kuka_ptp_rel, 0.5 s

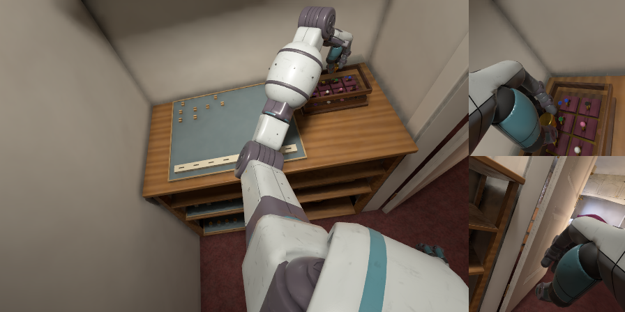R joints 1 27 -43 109 -72 -47 104, 428 -69 623, 56 13 -82, 83 -17 53, 30, tips 21 33 154, 30 83 155, 6 83 154. L joints 60 32 -7 82 41 -81 -11, 853 414 965, 2 -1 -100, -97 24 -2, 17, tips 21 -35 153, 35 -72 154, 9 -73 154. Torso joints 494. Base. Camera 61 249 1604, 38 40 -83, 51 -84 -18

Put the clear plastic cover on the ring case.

L: PTP_REL {A1 -0.43, A2 -0.46, A3 -0.30, A4 -1.04, A5 0.07, A6 1.35, A7 -1.01}
L: GRIP(2.2)
L: SET_thumb({thumb_x 1.5, thumb_y -1.1, thumb_z -0.4})
